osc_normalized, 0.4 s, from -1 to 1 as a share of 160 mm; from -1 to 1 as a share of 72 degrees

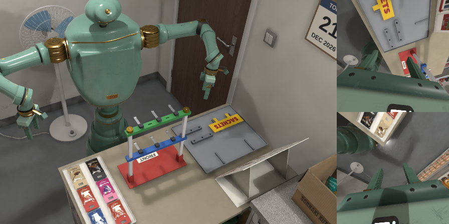R 398 -410 352, 1 0 -100, 87 -49 0, 55. L 320 468 299, 12 -15 -98, 92 -35 16, 79. Base. Camera 1556 -291 1543, -65 29 -70, 35 94 7

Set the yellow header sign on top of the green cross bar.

[0.000, 0.000, 0.000, 0.000, 0.000, 0.000, 0.00, -0.031, 0.426, -0.514, 0.010, 0.054, 0.190, -0.44, 0.000, 0.000, 0.000]
